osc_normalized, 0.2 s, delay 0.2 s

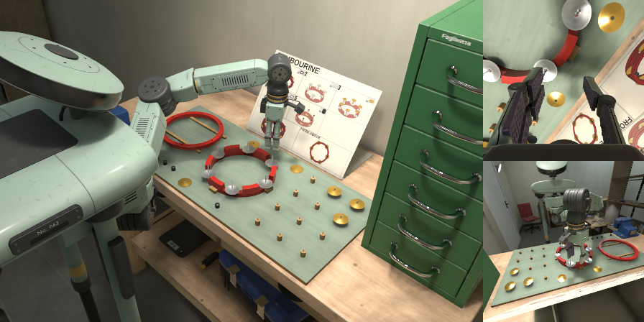R 756 -14 103, 0 0 -100, 86 51 0, 54. Base. Camera -160 -754 929, 57 55 -62, 70 -71 1

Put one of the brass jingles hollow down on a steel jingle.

[0.052, -0.168, -0.086, 0.000, 0.000, 0.000, 0.10, 0.000, 0.000, 0.000]
